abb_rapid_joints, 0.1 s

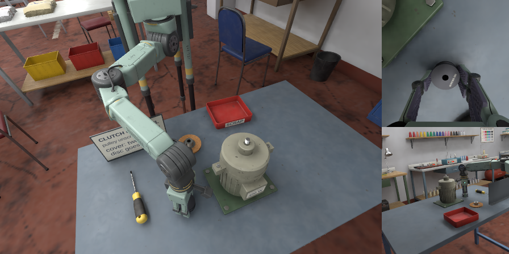R joints 46 92 -95 73 -86 86 -26, 837 -110 18, 0 0 -100, 79 -62 0, 55. Torso joints 616. Base. Camera 1074 -124 628, -66 16 -74, 32 95 -8
MoveAbsJ [46.4,92.4,-94.9,72.8,-86.4,86.2,-25.9], vmax, fine, tool0;
g_MoveTo 54.7;
Set_torso [616.1];
Set_base [0.0,0.0,0.0];

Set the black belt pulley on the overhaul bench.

g_MoveTo 66.9;
